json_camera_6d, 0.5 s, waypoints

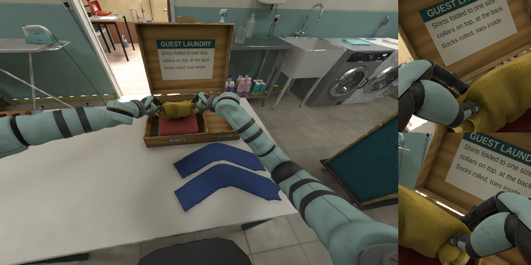R -24 -119 607, -54 35 77, -16 -94 32, 2, tips 15 35 103, 19 49 105, 8 50 106. L -170 -105 589, 39 27 88, 9 94 -33, 2, tips 15 -35 103, 18 -51 106, 1 -49 105. Base. Head -9 37. Camera 1315, 3 -67 -74
{"right": {"position": [-0.024, -0.119, 0.607], "rotation": [-0.828, -0.051, -0.559, -0.156, -0.936, 0.317], "gripper": 0.002, "thumb": [0.015, 0.035, 0.103], "index": [0.019, 0.049, 0.105], "middle": [0.008, 0.050, 0.106]}, "left": {"position": [-0.170, -0.105, 0.589], "rotation": [0.916, -0.208, -0.344, 0.090, 0.940, -0.328], "gripper": 0.002, "thumb": [0.015, -0.035, 0.103], "index": [0.018, -0.051, 0.106], "middle": [0.001, -0.049, 0.105]}, "base": [0.000, 0.000, 0.000], "head": [-0.151, 0.650]}

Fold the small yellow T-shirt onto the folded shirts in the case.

{"right": {"position": [-0.030, -0.179, 0.604], "rotation": [-0.768, -0.080, -0.635, -0.105, -0.963, 0.248], "gripper": 0.000, "thumb": [0.019, 0.071, 0.080], "index": [0.016, 0.022, 0.090], "middle": [0.004, 0.035, 0.097]}, "left": {"position": [-0.173, -0.165, 0.587], "rotation": [0.872, -0.232, -0.431, 0.135, 0.960, -0.244], "gripper": 0.000, "thumb": [0.019, -0.069, 0.080], "index": [0.015, -0.021, 0.089], "middle": [0.004, -0.035, 0.097]}, "base": [0.000, 0.000, 0.000], "head": [-0.153, 0.650]}
